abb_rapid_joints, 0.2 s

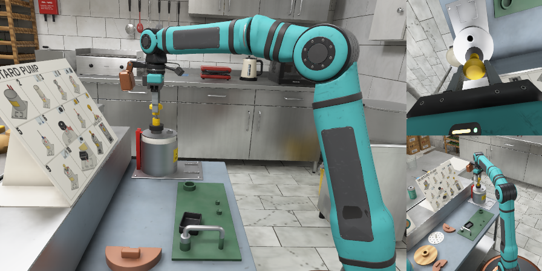R joints 60 14 80 0 86 -40, 430 -648 244, 0 0 -100, 34 94 0, 44. Camera 666 336 469, -38 -87 -31, -92 38 5
MoveAbsJ [60.3,14.5,79.6,0.0,85.9,-40.4], vmax, fine, tool0;
g_MoveTo 44.3;

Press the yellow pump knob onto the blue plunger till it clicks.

MoveAbsJ [60.3,14.4,80.6,0.0,84.9,-40.4], vmax, fine, tool0;
g_MoveTo 32.5;
